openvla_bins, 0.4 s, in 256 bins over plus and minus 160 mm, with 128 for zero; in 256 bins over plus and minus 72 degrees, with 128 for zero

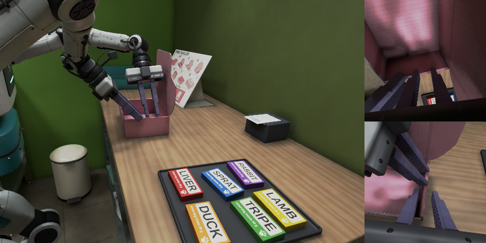R -156 -22 766, 60 63 49, 33 37 -87, 30. L -109 -32 794, 21 98 -7, 94 -18 28, 26. Base. Camera 358, 5 -93 -37

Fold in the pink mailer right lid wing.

121 111 118 125 125 135 60 121 116 127 132 128 130 52 128 128 128
